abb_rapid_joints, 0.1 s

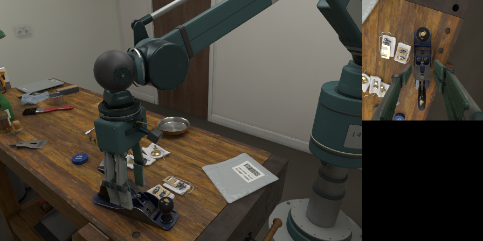R joints 51 58 111 0 90 59, 727 -871 71, 0 0 -100, 94 -34 0, 70. Torso joints 191. Camera 1248 -684 526, -89 -9 -45, -9 100 -2
MoveAbsJ [51.4,58.4,111.0,0.1,90.0,58.6], vmax, fine, tool0;
g_MoveTo 70.2;
Set_torso [190.9];

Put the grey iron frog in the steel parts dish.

g_MoveTo 30.1;
